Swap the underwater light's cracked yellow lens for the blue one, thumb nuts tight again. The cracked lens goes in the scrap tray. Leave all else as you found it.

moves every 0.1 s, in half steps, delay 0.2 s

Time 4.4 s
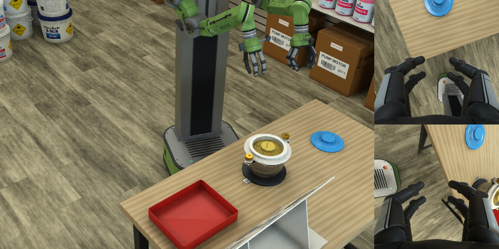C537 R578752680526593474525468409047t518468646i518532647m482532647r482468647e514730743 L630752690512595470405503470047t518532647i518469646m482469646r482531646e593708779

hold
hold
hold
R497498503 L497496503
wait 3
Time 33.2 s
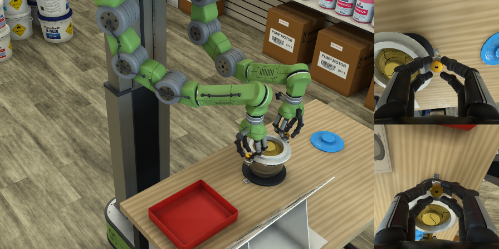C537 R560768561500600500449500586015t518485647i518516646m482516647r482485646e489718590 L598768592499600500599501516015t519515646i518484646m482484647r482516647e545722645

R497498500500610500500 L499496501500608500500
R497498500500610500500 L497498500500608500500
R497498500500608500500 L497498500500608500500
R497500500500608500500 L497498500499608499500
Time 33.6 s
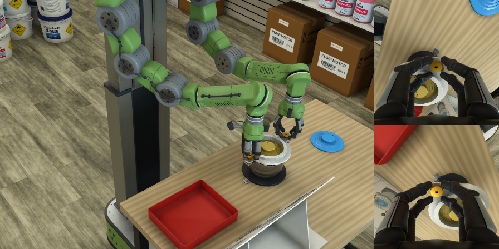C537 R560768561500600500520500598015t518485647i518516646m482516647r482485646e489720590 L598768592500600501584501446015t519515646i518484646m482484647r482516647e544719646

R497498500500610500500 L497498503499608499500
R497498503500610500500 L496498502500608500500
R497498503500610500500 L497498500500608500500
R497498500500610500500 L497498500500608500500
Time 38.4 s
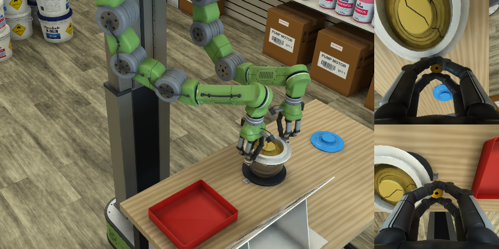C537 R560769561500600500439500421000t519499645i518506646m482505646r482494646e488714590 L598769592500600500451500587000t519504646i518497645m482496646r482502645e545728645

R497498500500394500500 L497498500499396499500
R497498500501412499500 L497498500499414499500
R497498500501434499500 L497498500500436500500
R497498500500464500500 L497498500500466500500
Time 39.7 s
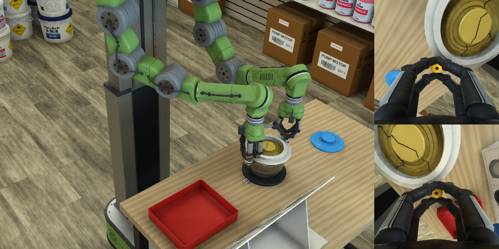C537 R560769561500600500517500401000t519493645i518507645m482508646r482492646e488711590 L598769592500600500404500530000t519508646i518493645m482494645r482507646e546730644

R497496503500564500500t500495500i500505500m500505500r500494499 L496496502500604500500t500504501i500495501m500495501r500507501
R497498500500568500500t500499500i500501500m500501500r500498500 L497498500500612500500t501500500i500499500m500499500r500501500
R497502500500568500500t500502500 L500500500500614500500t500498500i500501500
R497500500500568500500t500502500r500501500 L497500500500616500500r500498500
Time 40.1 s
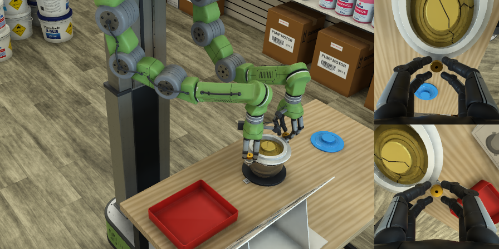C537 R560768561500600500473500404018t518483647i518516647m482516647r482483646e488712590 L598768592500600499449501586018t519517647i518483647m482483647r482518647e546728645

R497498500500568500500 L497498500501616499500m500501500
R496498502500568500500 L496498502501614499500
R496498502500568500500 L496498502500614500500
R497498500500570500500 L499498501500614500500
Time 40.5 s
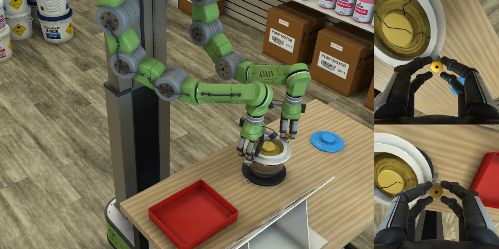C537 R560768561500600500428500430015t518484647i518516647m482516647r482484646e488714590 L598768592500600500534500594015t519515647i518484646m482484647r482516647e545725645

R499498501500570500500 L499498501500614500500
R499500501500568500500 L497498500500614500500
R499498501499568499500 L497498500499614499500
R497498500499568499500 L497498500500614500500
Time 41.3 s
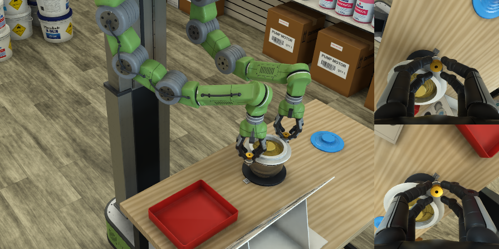C537 R560768561500600500404500528015t518484647i518516647m482516647r482484646e489718590 L598768592499600500587500450015t518515647i518484646m482484647r482516647e544719646

R497500500500568500500 L497498500501614499500
R497500500500568500500 L497500500500616500500
R497502500500566500500 L497502500500612500500
R499504501500554500500 L497504500500590500500
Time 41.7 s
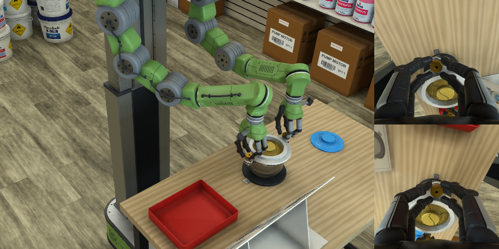C537 R560768561500600500431500573015t518484647i518516647m482516647r482484646e489719590 L598768592500600501516501401015t518515647i518484646m482484647r482516647e544715646

R499504501500540500500 L497502500499564499500
R496502502500522500500 L497502503499536499500
hold
R497498500
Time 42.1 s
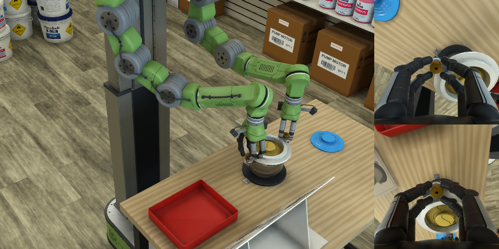C537 R560769561499600500458500591015t518484647i518516647m482516647r482484646e489720590 L598769592500600500465500406015t518515647i518484646m482484647r482515647e543714647

L497498500
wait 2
Rt500505500i500495500m500495500r500505500 Lt500495500i500504500m500505500r500495500
L497498500500498500500
R496498502500498500500t500505500i500495500m500495500r500505500 L497498500500496500500t500494500i500505500m500505500r500495500
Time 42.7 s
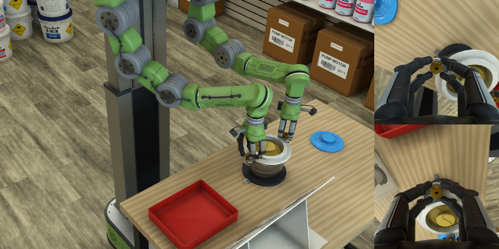C537 R560769561499600500457500590013t518485647i518515647m482515647r482485646e489720590 L598769592500600500465500406014t518514647i518485646m482485647r482514647e543714647

R497498500500494500500t500505500i500495500m500495500r500505500 L499498501500494500500t500494500i500505500m500505500r500495500
R499498501500490497500t500505500i500495500m500495500r500505500 L499498501500488500500t500495500i500505500m500505500r500495500
R499498501500486497500t500505500i500495500m500495500r500505500 L497498500500478500500t500496500i500505500m500501500r500494500
R497498500500472500500t500502500i500498500m500497500r500503500 L497498500500458500500i500505500m500500499
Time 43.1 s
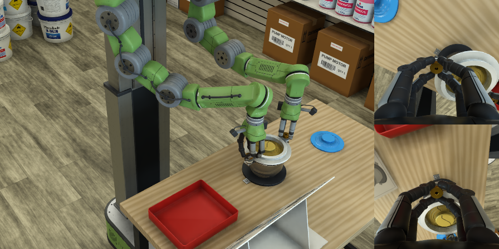C537 R560769561500600500454500589001t518492647i518509647m482509647r482491647e489720590 L598769592500600500471500404000t519507647i518491647m482490647r482509647e544714647

R497500500500458500500t500505497i500492496m500494497r500506497 L499498501500436500500t500496499i500504499m500506498r500495498
R497500500500442500500t500510495i500485493m500487494r500514494 L499500501500412500500t500492496i500509495m500513495r500490495
R496498502500428500500 L499500501500394500500t500488494i500514493m500518493r500485492
R496498502500422500500t500509496i500486494m500488494r500513494 L497498503500388500500t500487493i500516491m500519491r500483491
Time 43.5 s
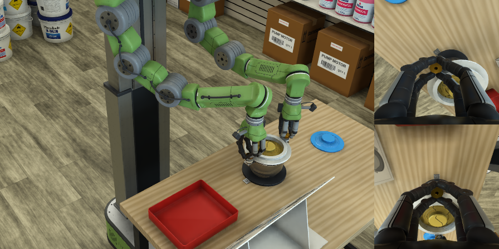C537 R560769561500600500424500565000t519497645i518504646m482504646r482495646e489719590 L598769592500600500528500404000t519505647i518493646m482492646r482506647e544716646

R497496500500422500500t500507497i500487494m500489495r500512494 L497498503500386500500i500516492
R497496500500424500500t499508496i500486493m500487494r500514493 L497498500500384500500
R497496500499422499500t499509496i500484492m500487493 L497498500500384500500
R497498500499422499500m500486493 L497498500500384500500
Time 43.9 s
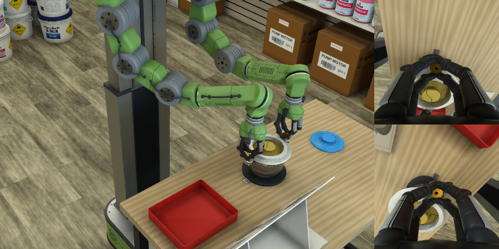C537 R560769561499600500402499518000t519498645i518504646m482503645r482495646e489718590 L598769592500600500587500450000t519504646i518493646m482494646r482505646e544720646

R497498500500426500500r500515492 L497496500500388500500
R497498500500438500500m500487493 L497498500500408500500
R499498501501454499500t499508496i500486493m500488494r500514493 L497498500500434500500
R499498501501476499500t499507497i500487494m500490495r500512495 L497498500500466500500
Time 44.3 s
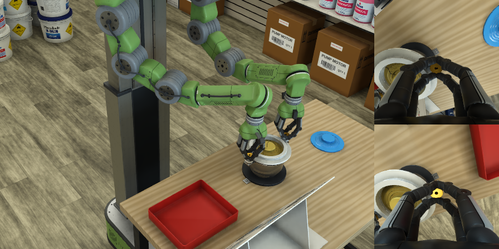C537 R560769561500600500408500461000t519498646i518505646m482502645r482495646e488716590 L598769592500600500594500534000t519504646i518493646m482494646r482505646e545723646

R497498500t499505498i500489495m500492496r500509496 L497498500500490500500t499490495i500513493m500514493r500486493
Rt499504498i500490495 Lt499491496i500512495m500512494r500488494
Rt499503499i500492497m500495498r500507497 Li500511495m500512495r500489495
Lt500492496m500511495
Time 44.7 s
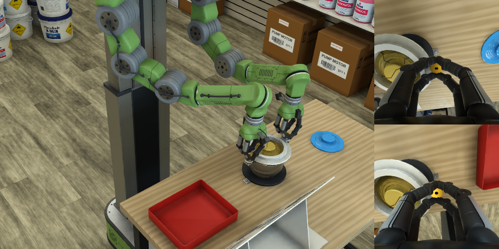C537 R560769561500600500411500455000t519498646i518504646m482503645r482496646e488716590 L598769592500600500590500543000t519504647i518493646m482494646r482505646e545724646

R497496500500504500500t499496500i500499499m500501500r500500499 L497496500500504500500t500499498i500504497m500504497r500496497
R497494500500510500500t499485501i500512500m500514501r500488501 L497494500500510500500t500512500i500491500m500491500r500510500
R499492501500524500500t499478501i500521500m500522501r500480501 L497492500500524500500t499520500i500482500m500481500r500519500
R499490501500542500500t500479500i500522500m500523500r500479500 L497490500500542500500t499520501i500480501m500480501r500520501
R496494499500572500500t500488500m500515500 L497494503500572500500t500512500
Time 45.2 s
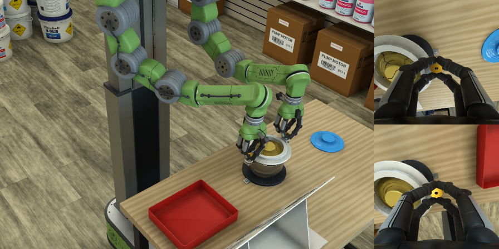C537 R560768561500600500408500460004t518489646i518509646m482509646r482490646e489716590 L598769592500600500593500537005t519511646i518490645m482490646r482509646e545723646

R496498496500598500500t500496500i500506500m500506500r500494500 L497498506500596500500t500504500i500494500m500494500r500506500
R493500493500608500500i500501500m500501500 L502498507501606499500i500499500m500499500
R491498495500610500500 L504498507500608500500
R489498497500610500500r500501500 L507498504500608500500t500499500
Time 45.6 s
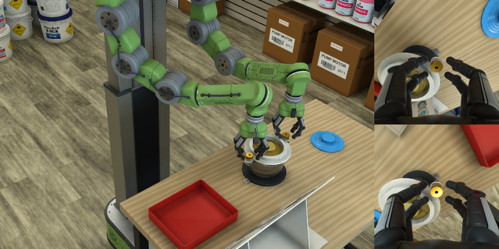C537 R560768561500600500402500519037t518473647i518527646m482527646r482473647e489718589 L598768593500600500598500479038t518527647i518473646m482474646r482526647e545720646

R486500500500610500500 L507498501499608499500
R485500505500610500500 L507498498499608499500
R485500507500608500500 L508498494500606500500
R489502509500594500500 L508500491500594500500
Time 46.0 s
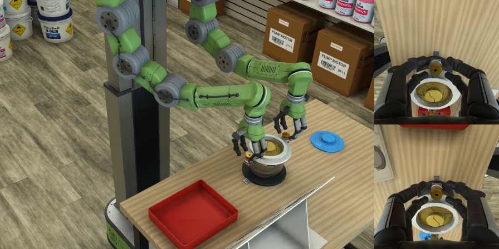C537 R558768560500600500449500586037t518474647i518526646m482527646r482474647e487721590 L600768593500600500550500413037t518526647i518474646m482474646r482526647e545717646

R492504509501576501500 L507504493499576499500
R493506507501552501500 L503506494499552499500
R494506506500530500500 L500506497500530500500
R497502503500514500500 L496502499500514500500
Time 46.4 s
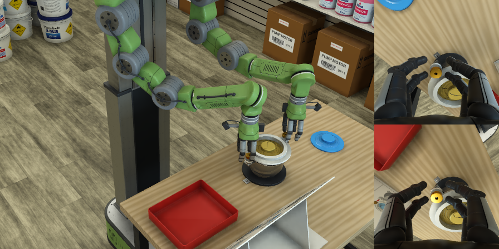C537 R556768562500600500513500599037t518474647i518526646m482527646r482474647e486724591 L602769591500600500487500401036t518526647i518474646m482474646r482526647e547714644

hold
R496500502 L497498500
hold
Rt500503500i500498500m500498500r500503500 Lt500497500i500502500m500503500r500497500
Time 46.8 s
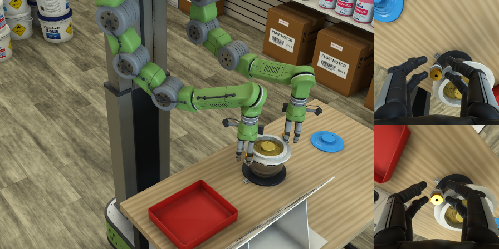C537 R556769562500600500522500597037t518474647i518526646m482527646r482474647e486724591 L602769591499600500478500403036t518526647i518474646m482474646r482526647e547714644

Rt500506500i500492500m500492500r500505500 Lt500495500i500508500m500508500r500492500
R497498500500498500500i500490500m500490500r500505500 L497498503499498499500t500495500i500510500m500505500r500490500
R497498500500496500500t500506500i500495500m500496500r500505500 L497498503499496499500t500495500i500504500m500505500r500495500
R497498500500494500500t500505500i500496500m500495500r500505500 L499498501500494500500t500495500i500505500m500499500r500499500
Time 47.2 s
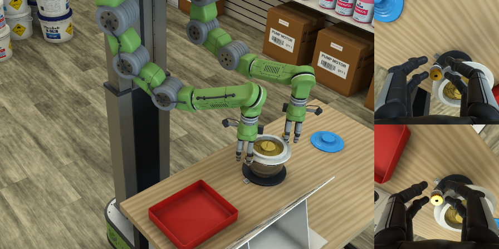C537 R555769562500600500522500598029t518478647i518522647m482522646r482477647e486724591 L602769591500600500478500402029t518522647i518478646m482478647r482522647e547714645

R497498497499486499500t500501500i500499500m500498500r500502500 L499498501501486499500t500498499i500503499m500504499r500495498
R497498497499478499500t500505498i500491497m500490497r500509497 L499498504501478499500t500493497i500512496m500514496r500486495
R497498494500460500500t500511495i500482493m500480492r500519492 L496498507500460500500t500487494i500521491m500524490r500476490
R497498492500442500500t500517491i500475487m500471486r500528486 L496498510500442500500t500484492i500524488m500529486r500471486
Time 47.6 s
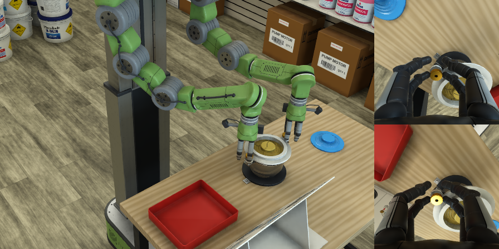C537 R555769562500600500514500599019t518482647i518517646m482520647r482480647e485724591 L603769591500600500486500401018t518517646i518484646m482479647r482519647e547715645

R500498489500428500500t500514493i500480489m500471486r500528486 L495498511500428500500i500516491
R501496487500418500500t500505498i500492496m500476490r500523490e507492493 L493496513500418500500t500495498i500507496m500524489r500475489e497504506
R503496489501414499500t500498501i500502502m500486495r500513496e508488491 L490496513500414500500t500502501i500497501m500515495r500485495
R504496490501414499500t500491503i500512505m500496499r500503499e508486491 L489498512500414500500t500509504i500488505m500504499r500495499
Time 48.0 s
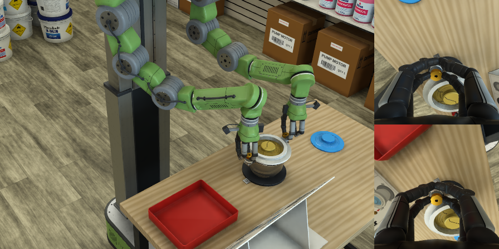C537 R556770560499600500467500594000t518492642i518503640m482518646r482482646e486722589 L602769593500600500532500405000t518508642i518497640m482481646r482518646e546717646

R505496491499414499500r500503499 L488498510500414500500t500509503i500487505m500503499r500496499
R507498493499414499500t500497501i500505501m500492497r500508497 L486498509500414500500t500504501i500495502m500509497r500491497
R510498495499414499500t500508497i500490495m500481492r500518493 L485498505500414500500t500492496i500511494m500520492r500480491
R510498495500414500500t500516493i500478489m500472486r500528487 L483498503500412500500t500484492i500523488m500529486r500471485
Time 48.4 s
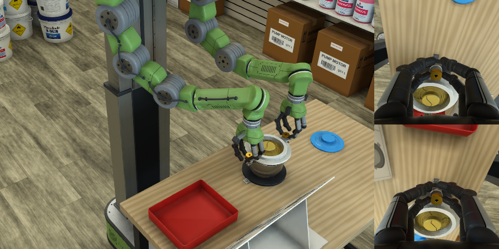C537 R557769558500600500416500554012t518484645i518513645m482519647r482480646e488719588 L601769596500600500584500445014t518517645i518487645m482480646r482519647e544719648

R510496498501412499500t500514494i500480490m500471486r500528487 L484496502500412500500t500486494i500519491r500471486
R511496500501412499500t500508496i500488494m500472487 L484496499499414501500t500493497i500510495m500528487
R510494504499414499500t500502499i500497499m500480492r500519493 L484494496499414501500t500499500i500501500m500519492r500480492
R509494505499414499500t500495502i500507503m500490497r500509497 L486494495500414500500t500506502i500492504m500509497r500490497
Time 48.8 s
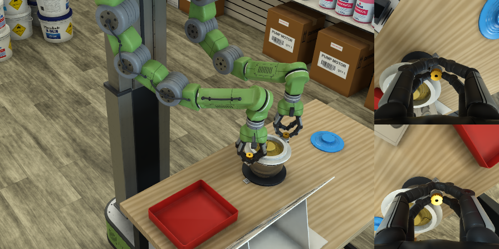C537 R560769557499600500400499491000t518492642i518503640m482518646r482482646e490716587 L598769597500600500600500509000t518509642i518498640m482481646r482517646e542723649

R509494508501414499500t500490503i500512505m500496499r500503499 L487494493500414500500t500510503i500486505m500503499r500496499
R507496507501416499500t500492503 L486496492500416500500
R506496508500424500500t500502499i500497499m500486495r500514495 L488496492500424500500t500498499i500503498m500514495r500485494
R503496508500434500500t500513494i500483491m500475489r500525490 L493496493500434500500t500486495i500518492m500525490r500475489
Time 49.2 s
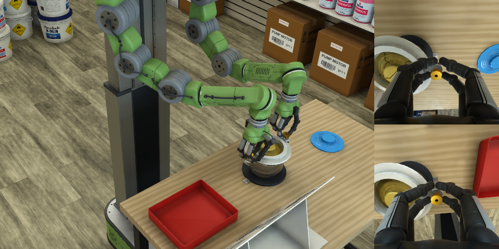C537 R563769558500600500427500432010t518485645i518510644m482519646r482480646e492713588 L595769595500600500573500568011t518516644i518488644m482480646r482519646e542725648

R500496508500452500500t500516493i500478488m500471486r500529487 L494496494499450501500t500484493i500522489m500529487r500471486
R497494506500468500500i500485492r500528487 L496494496499468501500t500489496i500515493m500528487
R490488505500488500500t500505498i500493497m500475489r500524490 L496486504500484500500t500496498i500506497m500524490r500475489
R479478505501508499500t500498501i500502501m500485494r500514495 L498478517t500503501i500497502m500514495r500485494
